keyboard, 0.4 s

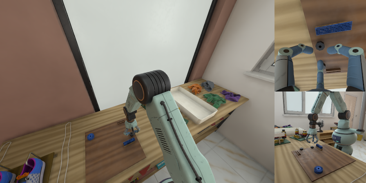R -48 711 428, 1 100 -1, -97 1 24, 41, tips 0 -29 132, 25 14 132, -24 14 132. Base. Camera 780, 0 58 81, 100 0 0

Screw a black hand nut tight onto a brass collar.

> f17 x1
